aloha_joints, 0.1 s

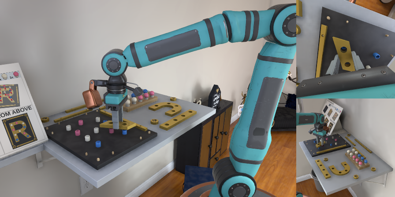R joints -31 -13 121 0 72 10, 447 230 57, 0 0 -100, -36 93 0, 37. Camera -68 849 437, 50 -80 -33, -85 -53 1
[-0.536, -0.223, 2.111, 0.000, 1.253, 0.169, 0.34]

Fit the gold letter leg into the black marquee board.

[-0.537, -0.222, 2.117, 0.000, 1.245, 0.170, 0.25]
